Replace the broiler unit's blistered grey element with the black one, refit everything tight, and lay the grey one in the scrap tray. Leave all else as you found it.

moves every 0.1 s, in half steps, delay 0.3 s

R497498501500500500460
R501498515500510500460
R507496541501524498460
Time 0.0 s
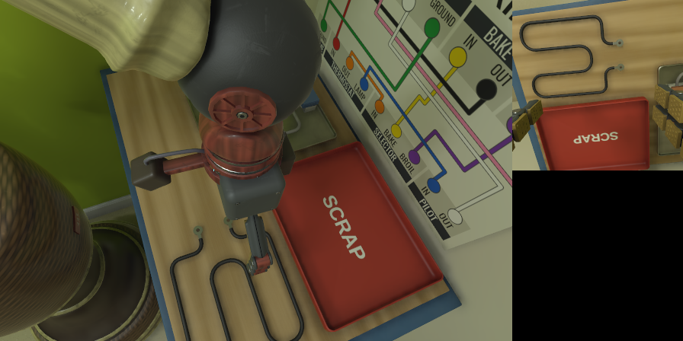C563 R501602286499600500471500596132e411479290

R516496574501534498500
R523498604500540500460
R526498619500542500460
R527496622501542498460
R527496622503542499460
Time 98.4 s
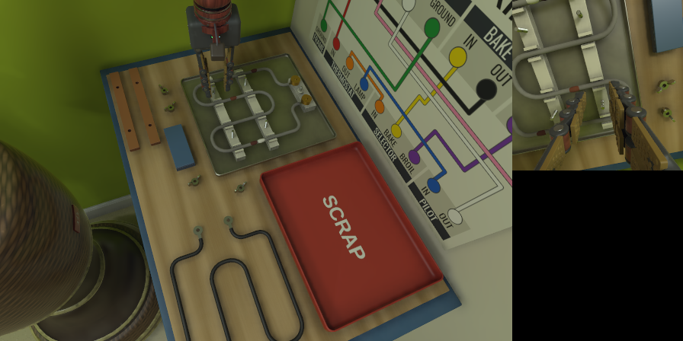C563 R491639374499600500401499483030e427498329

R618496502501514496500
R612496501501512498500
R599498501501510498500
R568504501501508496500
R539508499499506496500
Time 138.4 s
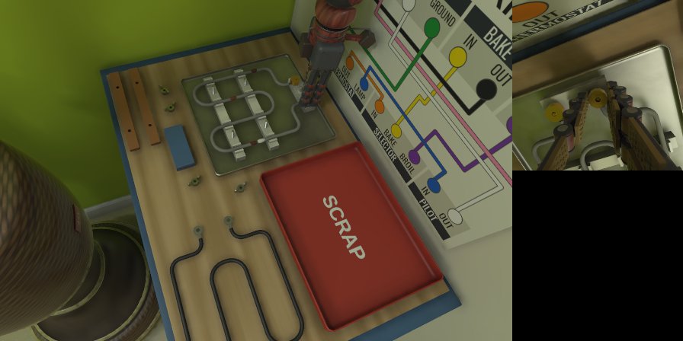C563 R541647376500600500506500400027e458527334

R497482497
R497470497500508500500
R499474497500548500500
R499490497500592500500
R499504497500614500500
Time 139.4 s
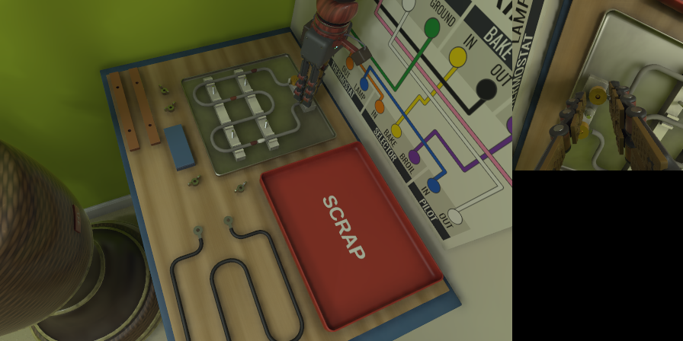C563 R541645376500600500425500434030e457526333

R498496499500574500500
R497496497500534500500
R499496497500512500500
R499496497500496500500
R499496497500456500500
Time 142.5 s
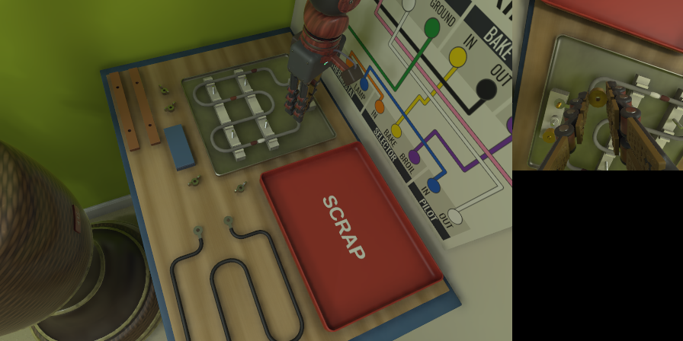C563 R531637354500600501415501447022e448509320

R459498407500602500500
R457500406500600500500
R456504408499600502500
R459514411499596502500
R464528417499586502500
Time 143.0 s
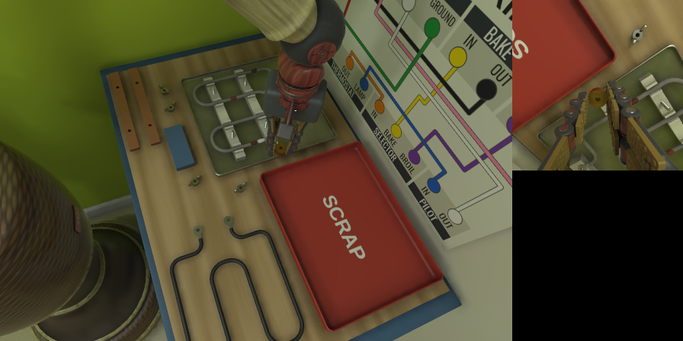C563 R521637332501600501404500530022e441501310

R471542437499564502500
R481552459497540501500
R491548482498518499500
R495536496
R498518499
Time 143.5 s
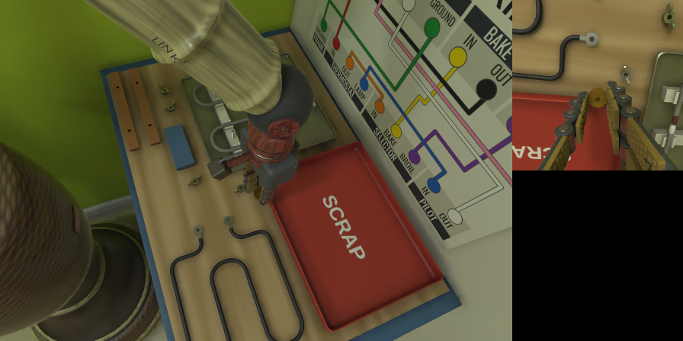C563 R511644310500600501456499590022e438499300

R498510499500500500510
R498506499
R498504499
hold
hold
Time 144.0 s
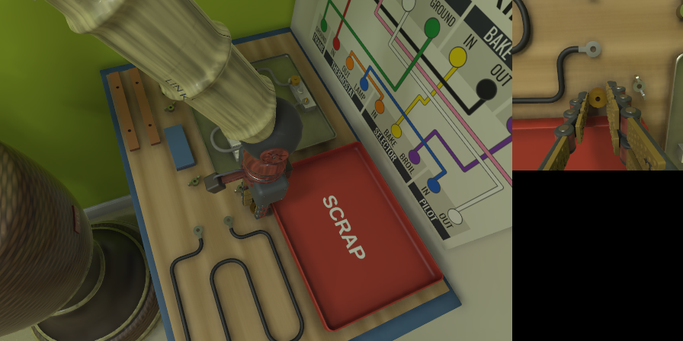C563 R510653307500600500463500593022e442503299

hold
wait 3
R497498501
hold
hold
R497496501
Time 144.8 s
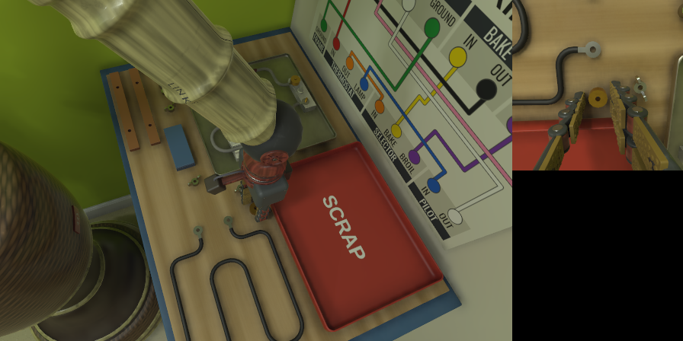C563 R510654307500600500463500593032e443504299

hold
hold
R499476497
R499454502501504498500
R503438516501524498500
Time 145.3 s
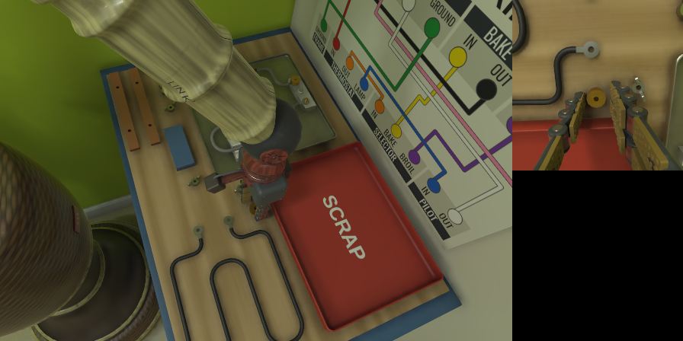C563 R510654308500600500463500593032e443504299

R508438539500548500500
R521450573499564502500
R529470604499572502500
R535486618500574500500
R534492620503576499500
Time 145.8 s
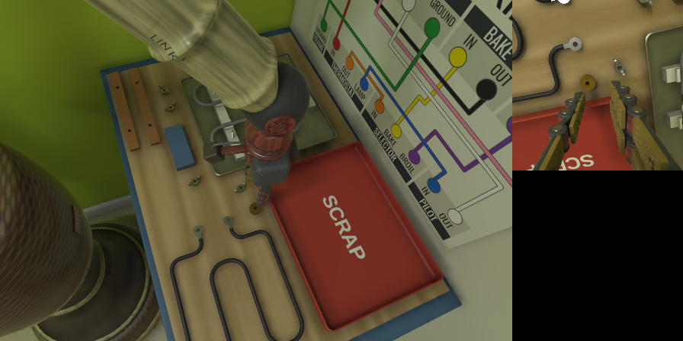C563 R512641313501600500487500599032e438498301

R533494618503576499500
R531496615503576499500
R533496616503576499500
R533498616503576499500
R533498618503574499500
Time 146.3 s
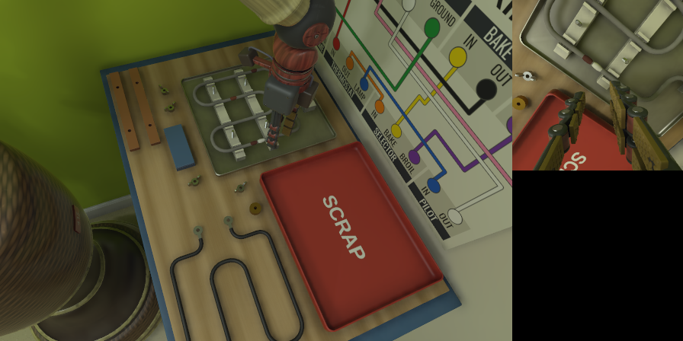C563 R522639345500600499554501584032e442504315

R531498615503574499500
R530496606503572499500
R527496592503566499500
R520502564503548499500
R510508538503530497500
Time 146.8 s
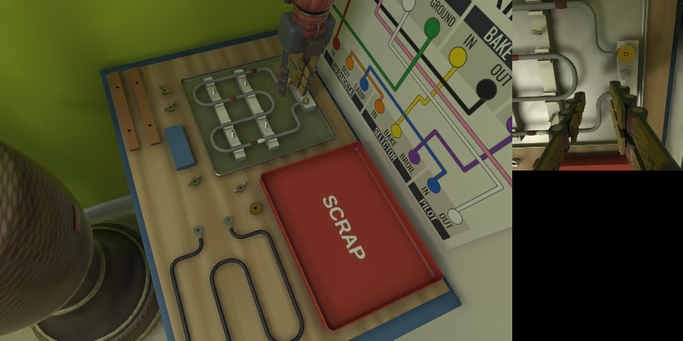C563 R531639377499600499596501530032e450516332

R504508514503514499500
R499498502503504499500
R499496497
hold
hold
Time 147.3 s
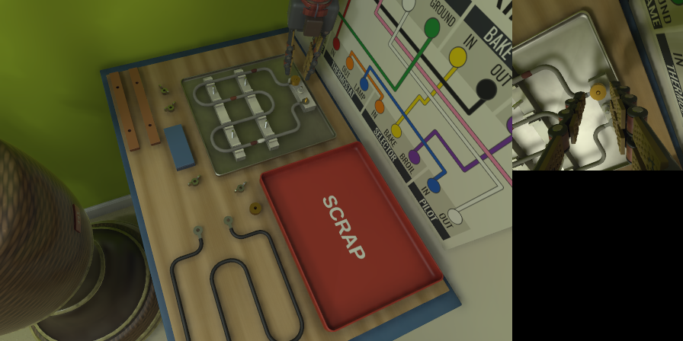C563 R535641391499600499600501498032e453526341

hold
hold
R498496495
hold
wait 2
R499506497
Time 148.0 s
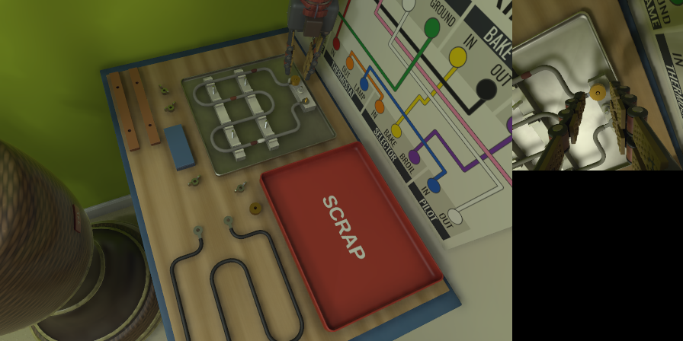C563 R535641391500600500600500498032e453525341

R499518496
R499524496
R499522497500500500480
R497514497
R497506497
hold
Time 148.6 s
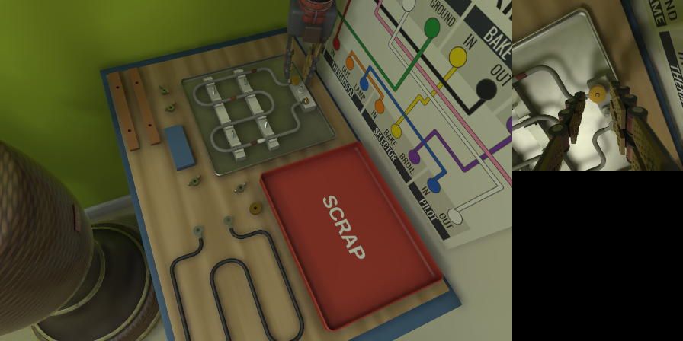C563 R535645390500600500600500498032e454527341

hold
hold
hold
hold
hold
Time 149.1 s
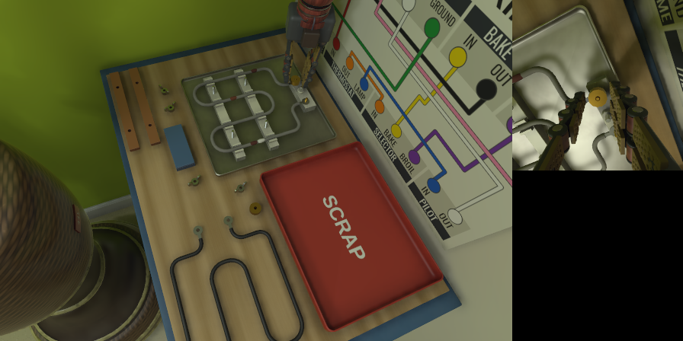C563 R535647390500600500600500498032e455529341

hold
hold
R499496497500454500500
R499496497500406500500
R499496497500386500500
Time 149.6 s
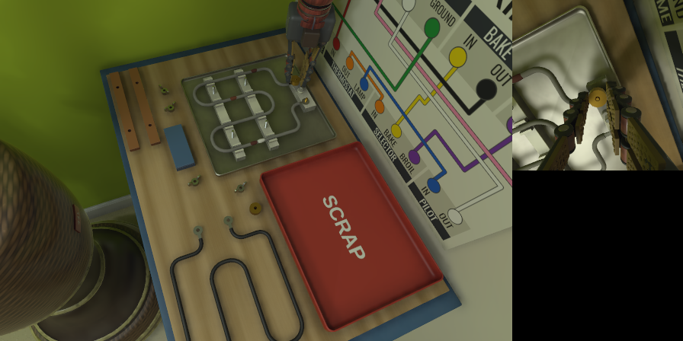C563 R535647390500600500600500498023e455529341

R497496497500384500500
R497496497500384500500
R497496497500384500500
R497496497500384500500
R497496497500384500500
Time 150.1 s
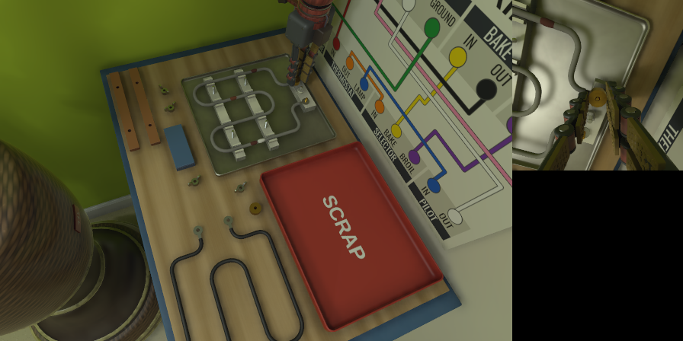C563 R535647390500600500565500576022e455529341

R497496497498384499500
R497496497498384499500
R499496497500384500500
R499496497500386500500
R499496497498386499500
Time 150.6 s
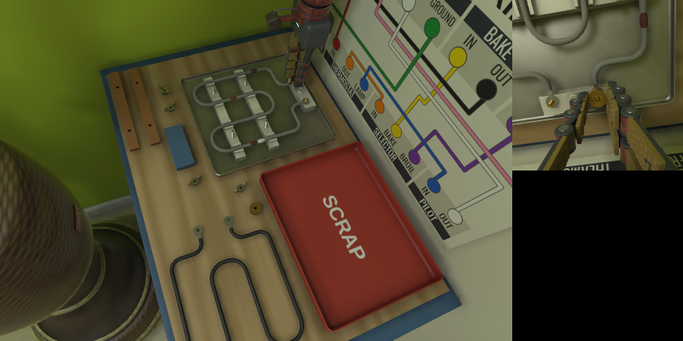C563 R535647390500600500463500593022e455528341

R499496497498384499500
R499496497500384500500
R499496497500384500500
R499496497501384498500
R499496497501392498500
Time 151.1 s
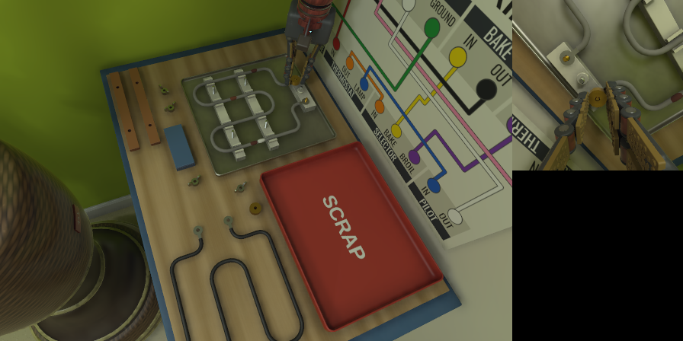C563 R535647390500600500401500512022e455529341

R499496497500426500500
R499496497501464498510
R499496497501488498508
hold
hold
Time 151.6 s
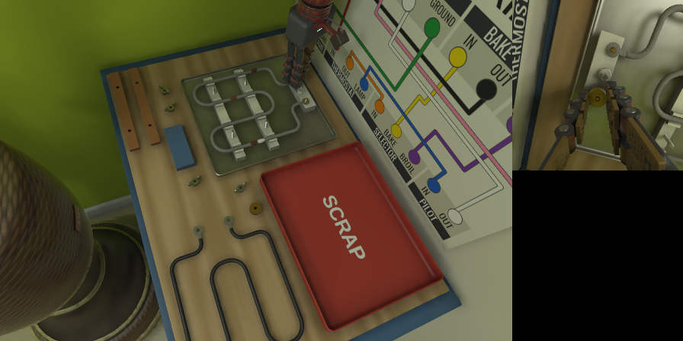C563 R535647390499600500427500432022e455529341

hold
hold
R497496497500508500500
R497496497500548500500
R497494497500592500500
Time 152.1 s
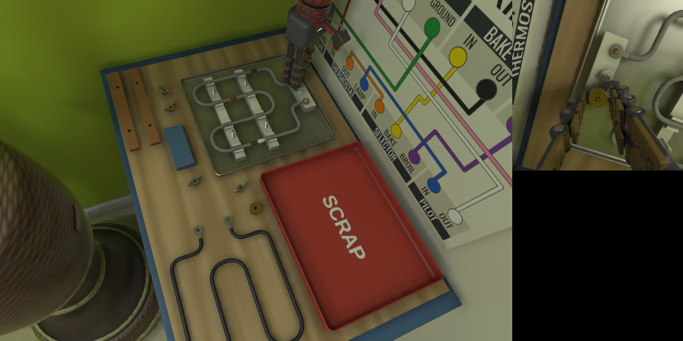C563 R535647390500600500429500430030e455528341

R499486497500612500500
R499476497502614501500
R499474497502616501500
R497480497500616500500
R497490497500616500500
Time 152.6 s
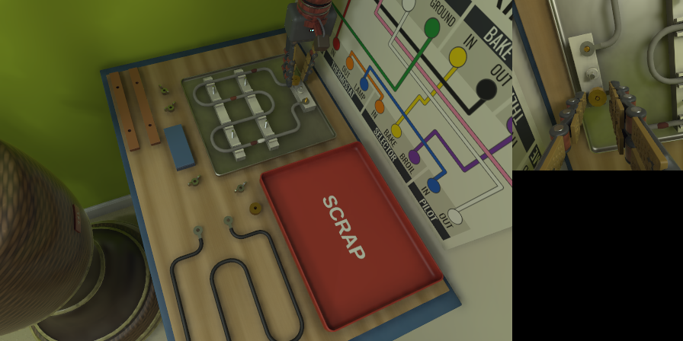C563 R535646390500600500401500489030e454528341

R499494497500616500500
R499496497502616501500
R499496497502614501500
R497496497500614500500
R499496497500616500500
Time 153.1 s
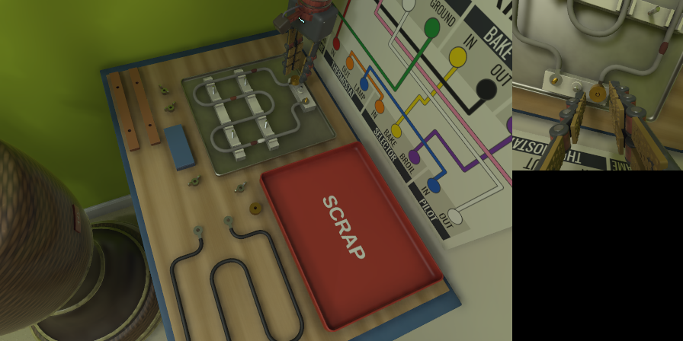C563 R535643390500600500444500583030e454526341

R499500497502616501500
R499506497503616499500
R497514497500616500500
R497518497500614500500
R499514497500614500500
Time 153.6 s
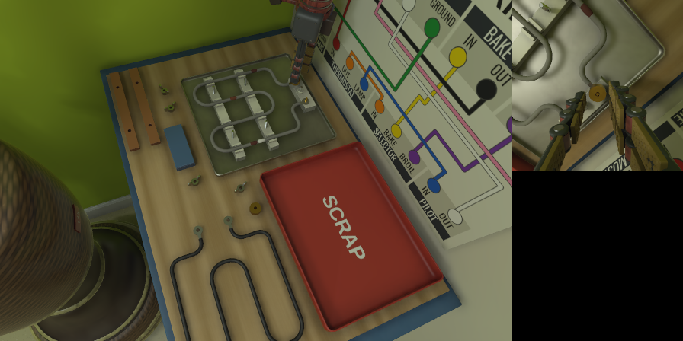C563 R535643390500600500547500588030e454527341

R499504497503608499487
R497496497503574499500
R497494497500536500500
hold
R498498499500502500500
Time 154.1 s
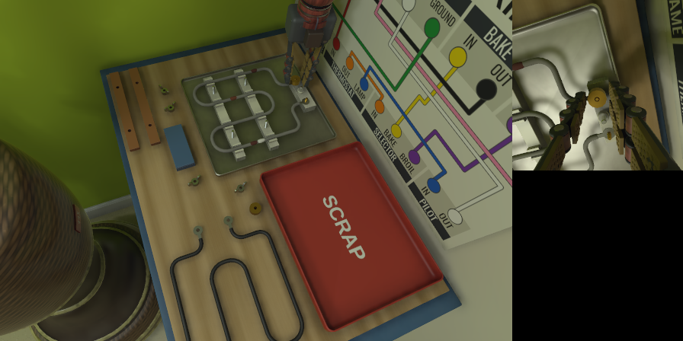C563 R535647390500600500600500506030e455529341

hold
hold
R499498497500500500493
R499498497500500500504
hold
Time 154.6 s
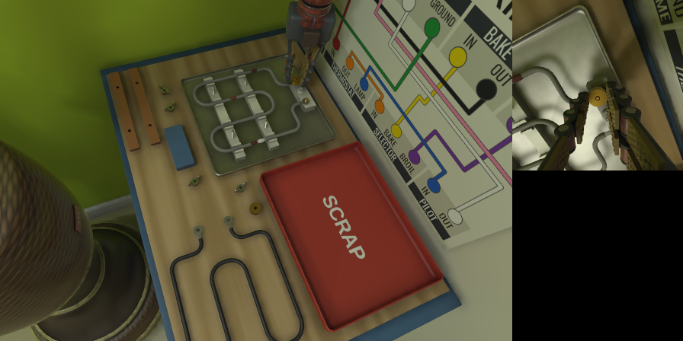C563 R535647390500600500600500497022e455529341

hold
R499498497500452500500
R499498497500404500500
R499498497500384500500
R498498499500382500500
R496498499500384500500
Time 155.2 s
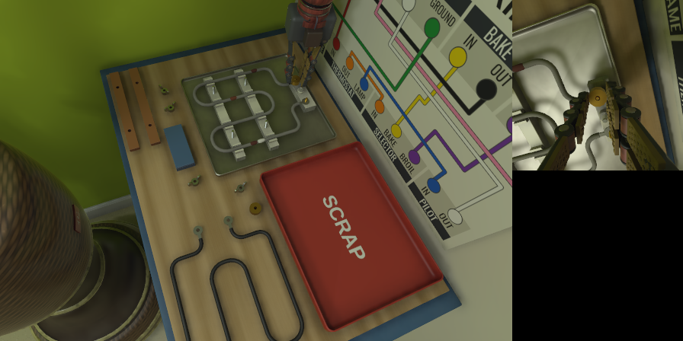C563 R535647390500600500598500521022e455529341

R497498497500384500500
R497498497500382500500
R497498497500382500500
R497498497500384500500
R497498497498386499500
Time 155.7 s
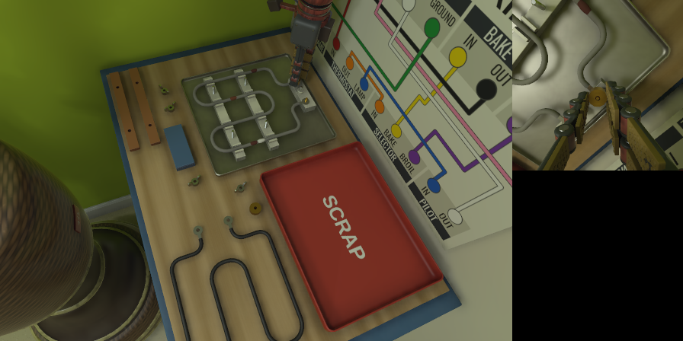C563 R535647390500600500528500596022e455528341

R497498497498386499500
R497498497500384500500
R497498497500384500500
R497498497498384499500
R497498497498384499500
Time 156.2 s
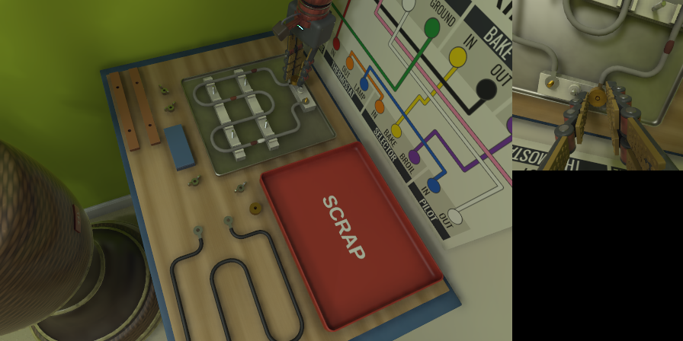C563 R535647391500600500428500570022e454528341

R498498495498384499500
R498498495500384500500
R498498495500392500500
R499498496498426499500
R499498496498466499510
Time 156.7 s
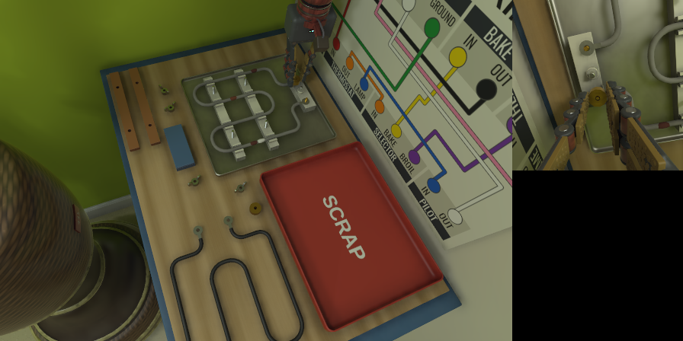C563 R535647391500600500405500469022e454528341

R499498496500488500508
hold
hold
hold
hold
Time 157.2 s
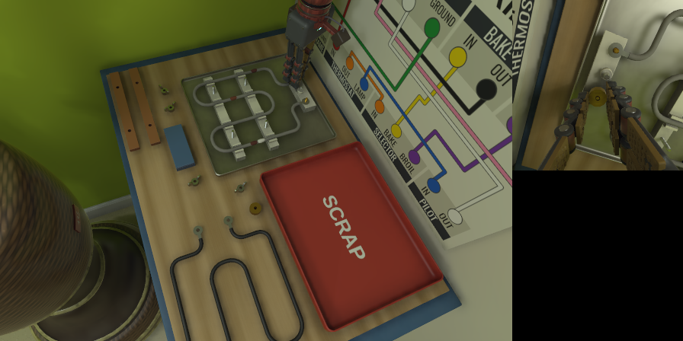C563 R535647390500600500429500429024e455528341

R498494499501508498500
R498494499500548500500
R497494497500592500500
R499486497500612500500
R499476497500616500500
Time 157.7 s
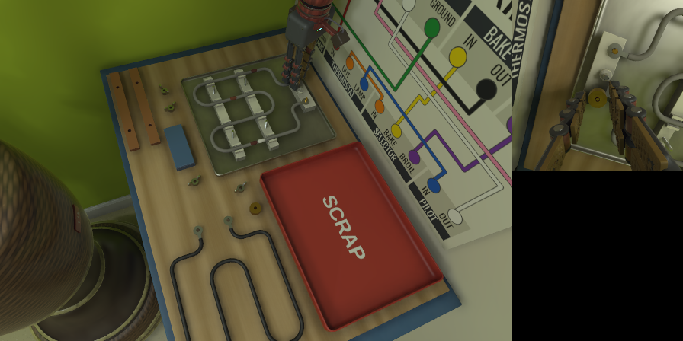C563 R535647390500600500424500435030e455528341

R499474497502616501500
R497482497502616501500
R497490497500616500500
R499494497500614500500
R499496497500614500500
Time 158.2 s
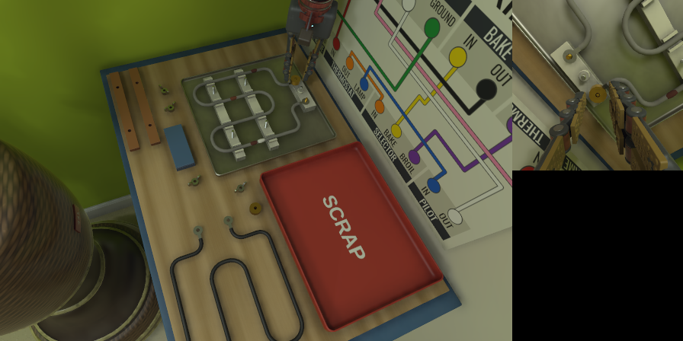C563 R535643390500600500405500532030e454527341

R499496497500616500500
R497496497502616501500
R497496497503616499500
R499500497500616500500
R499504497500614500500
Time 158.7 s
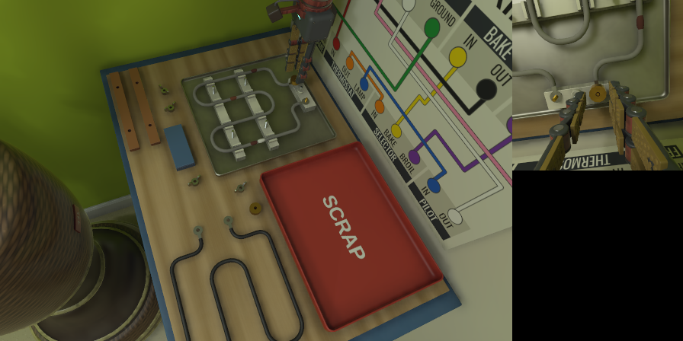C563 R535643390500600500484500599030e454526341

R499514497500614500500
R497518497503616499500
R497512497503616499500
R499502497500608500487
R499498497500574500500
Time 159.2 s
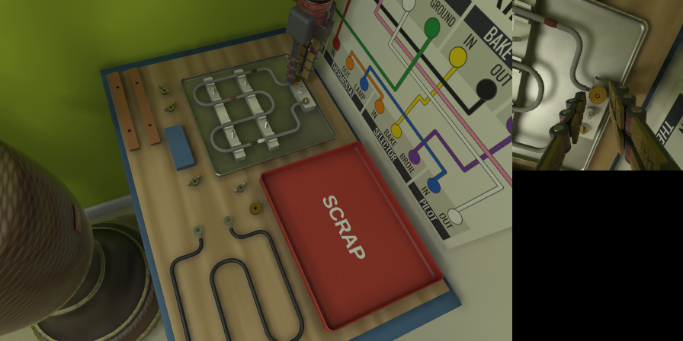C563 R535646390500600499579501561030e454527341

R499498497500534500500
R497494497500510500500
hold
hold
hold
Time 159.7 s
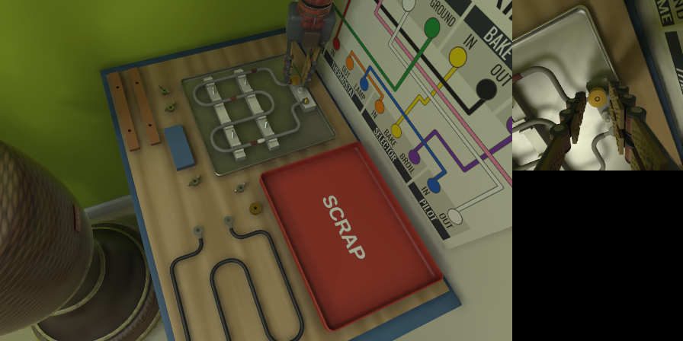C563 R535647390500600499600500498029e455529341

hold
R499498497501500498493
R499496497501500498504
hold
hold
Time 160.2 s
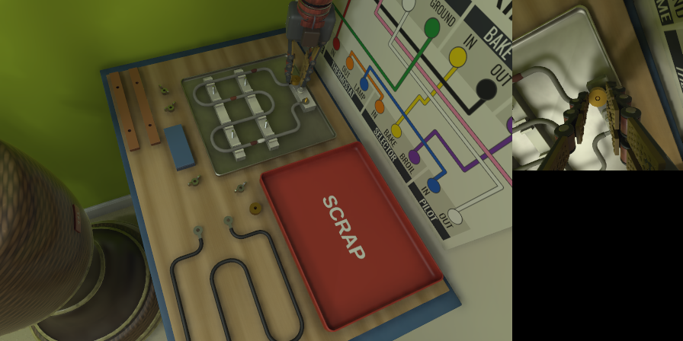C563 R535647390500600499600500498022e455528341

R499496497500456500500
R499496497500410500500
R499496497500394500500
R498496499500392500500
R498496499500392500500
R496496499500392500500
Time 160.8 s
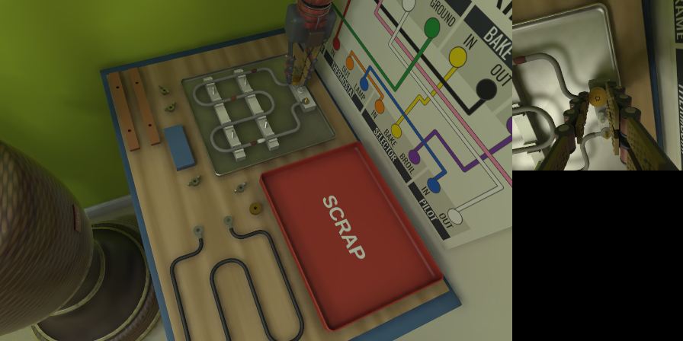C563 R535647390500600500595500530022e454528341

R497496497500392500500
R497496497498392499500
R497496497498392499500
R497496497499392502500
R497496497499392502500
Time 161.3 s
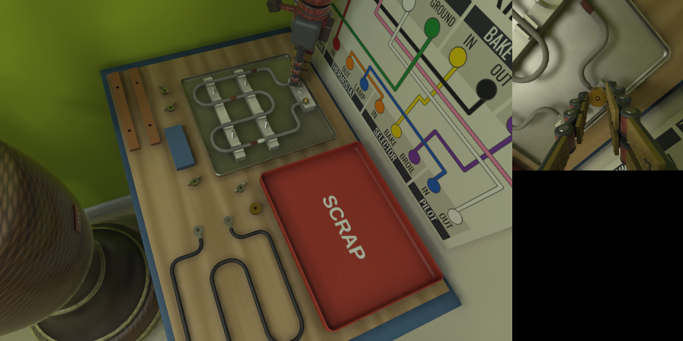C563 R535647390500600500516500599022e454528341

R497496497498392499500
R497496497498392499500
R497496497498392499500
R497496497500392500500
R498496495500392500500
